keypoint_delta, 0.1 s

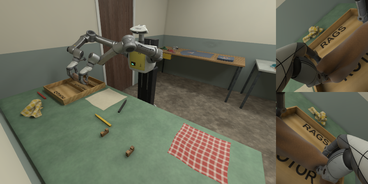R -611 491 1131, 1 100 0, -55 1 -84, 2, tips 18 44 133, 25 63 135, 6 62 135, -11 59 132. L -461 491 1019, 1 100 1, 70 -1 72, 5, tips 18 -47 134, 23 -79 134, 1 -59 138, -13 -67 132. Base. Camera 1410, 1 50 87, 100 -3 0

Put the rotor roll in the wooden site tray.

R484505514497500496502499503t503525488i497484494m500492496r500499500 L481504516495499496502499503t504471486i500505499m504517491r501502499 B500500500
